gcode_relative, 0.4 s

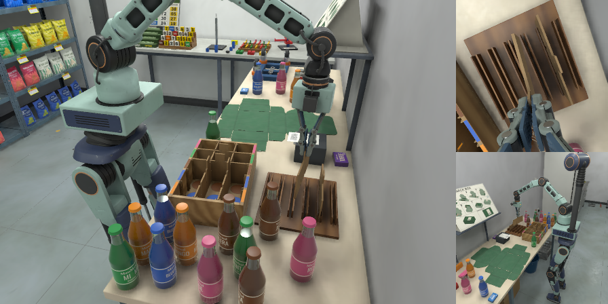R 629 -59 206, 1 -1 -100, 99 -13 1, 3. Base. Camera 617 -853 655, -22 83 -52, 97 26 0

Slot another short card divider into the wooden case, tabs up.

G91 G1 X-39.4 Y-3.3 Z46.1 A0.2 B0.0 C-16.7 S0.0
